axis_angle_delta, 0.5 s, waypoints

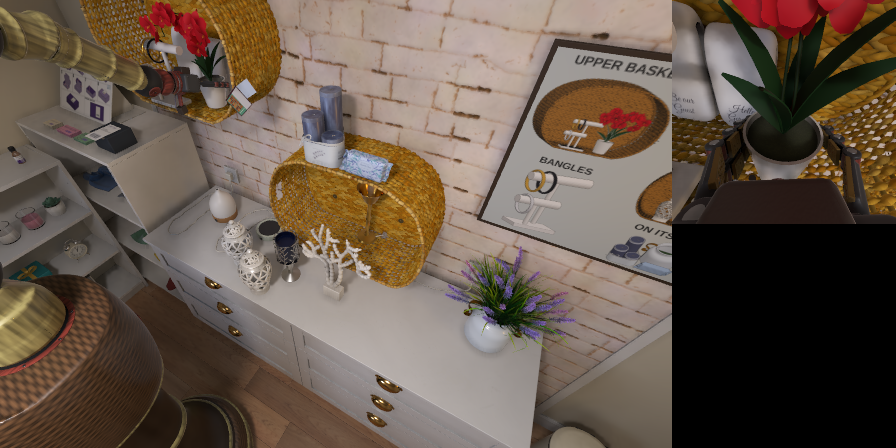R 889 196 665, 93 4 -36, 10 -99 14, 88. Base. Camera 65 -723 1113, 63 33 -70, 47 -88 0

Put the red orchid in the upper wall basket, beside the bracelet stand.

position: 0.0 0.0 -0.4; rotation: 0.05 1.00 -0.04 0.2; gripper: 7.9
base: 0.0 0.0 0.0
